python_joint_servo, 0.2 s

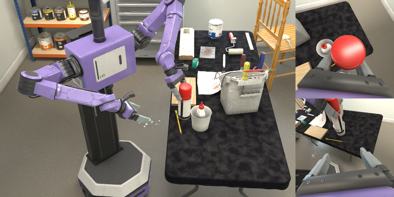R joints 134 51 42 123 -27 -28 137, 453 -57 1027, 16 74 -65, 98 -21 0, 94. L joints 157 34 28 134 -81 -57 -68, 472 201 1021, 54 11 -84, 20 -98 0, 65. Torso joints 749. Camera 1484 -793 2139, -62 47 -63, 63 78 -4
right.servo_j([2.338, 0.888, 0.727, 2.152, -0.463, -0.496, 2.384])
right.gripper.move(0.094)
left.servo_j([2.748, 0.595, 0.486, 2.346, -1.416, -0.988, -1.185])
left.gripper.move(0.065)
torso.move(0.749)

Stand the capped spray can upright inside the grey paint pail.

right.servo_j([2.339, 0.888, 0.726, 2.153, -0.464, -0.495, 2.384])
left.servo_j([2.734, 0.808, 0.489, 2.352, -1.469, -1.008, -1.453])
left.gripper.move(0.055)
